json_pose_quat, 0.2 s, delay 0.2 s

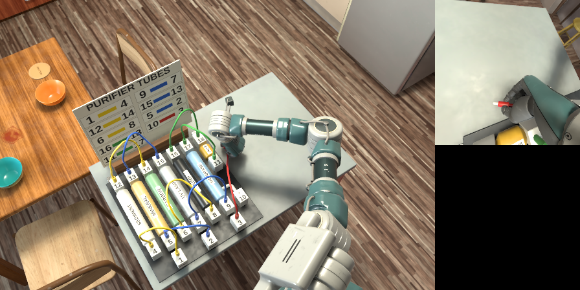R 472 -461 822, 46 -3 -89, -85 -31 -43, 0, tips 13 36 124, 16 57 125, 6 44 67, -10 40 60, -21 40 54. Base. Camera 132 190 2092, 25 -43 -87, -87 -49 -1
{"arm": {"position": [0.472, -0.461, 0.822], "rotation": [0.128, -0.783, 0.575, -0.200], "gripper": 0.000, "thumb": [0.013, 0.036, 0.124], "index": [0.016, 0.057, 0.125], "middle": [0.006, 0.044, 0.067], "ring": [-0.010, 0.040, 0.060], "little": [-0.021, 0.040, 0.054]}, "base": [0.000, 0.000, 0.000]}

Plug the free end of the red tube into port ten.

{"arm": {"position": [0.470, -0.459, 0.829], "rotation": [0.137, -0.773, 0.587, -0.197], "thumb": [0.018, 0.060, 0.113], "index": [0.020, 0.035, 0.114], "middle": [0.006, 0.044, 0.063], "ring": [-0.010, 0.041, 0.057], "little": [-0.021, 0.041, 0.052]}}
